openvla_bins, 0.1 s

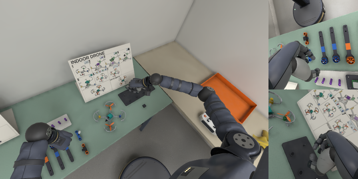R -17 15 928, -22 53 82, -93 -36 -2, 4, tips 17 33 106, 18 61 108, 6 43 74, -10 40 66, -22 39 59. L -373 246 642, -56 10 82, -68 -63 -39, 16, tips 15 -25 124, 15 -69 126, 7 -43 74, -10 -40 66, -21 -39 59. Base. Camera 845, 16 -54 -83

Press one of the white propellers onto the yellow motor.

141 121 137 129 122 122 13 128 128 128 128 128 128 128 128 128 128 128 128 128 128 128 128 128 128 128 128 128 40 128 128 128 128 128 128 128 128 128 128 128 128 128 128 128 128 128 128
